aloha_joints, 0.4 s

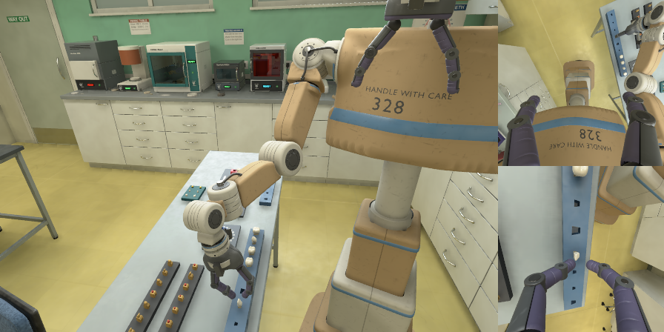R joints 36 0 23 54 -13 -97 -115, 455 -296 86, -9 25 -96, -32 91 27, 16, tips 0 -17 146, 0 16 146. L joints 164 -18 -125 75 -21 81 -54, 281 -43 575, 0 0 -100, 0 -100 0, 126, tips 0 75 146, 0 -74 147. Torso joints 697. Base. Camera 839 -35 679, -77 -44 -46, -48 88 -3
[2.860, -0.317, -2.181, 1.306, -0.365, 1.409, -0.938, 1.00, 0.000, 0.075, 0.146, 0.000, -0.074, 0.147, 0.628, -0.006, 0.409, 0.941, -0.226, -1.690, -2.001, 0.13, 0.000, -0.017, 0.146, 0.000, 0.016, 0.146, 0.697, 0.000, 0.000, 0.000]

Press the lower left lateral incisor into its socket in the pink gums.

[2.860, -0.317, -2.182, 1.305, -0.365, 1.409, -0.938, 1.00, 0.000, 0.075, 0.146, 0.000, -0.074, 0.147, 0.635, 0.007, 0.405, 0.886, -0.220, -1.653, -1.998, 0.13, 0.000, -0.017, 0.146, 0.000, 0.016, 0.147, 0.697, 0.000, 0.000, 0.000]
